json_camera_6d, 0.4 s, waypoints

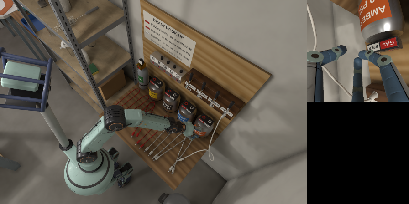R 296 191 1271, 77 22 59, 29 -96 -3, 20, tips 0 -34 147, 9 5 147, -8 5 147. Base. Camera 1444, 0 -49 -87
{"arm": {"position": [0.296, 0.191, 1.271], "rotation": [-0.564, -0.191, 0.804, 0.287, -0.957, -0.026], "gripper": 0.020, "thumb": [0.000, -0.034, 0.147], "index": [0.009, 0.005, 0.147], "middle": [-0.008, 0.005, 0.147]}, "base": [0.000, 0.000, 0.000]}

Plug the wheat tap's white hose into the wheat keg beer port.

{"arm": {"position": [0.277, 0.232, 1.298], "rotation": [-0.786, -0.037, 0.618, 0.262, -0.924, 0.278], "gripper": 0.020, "thumb": [0.000, -0.033, 0.146], "index": [0.010, 0.005, 0.147], "middle": [-0.008, 0.005, 0.147]}, "base": [0.000, 0.000, 0.000]}
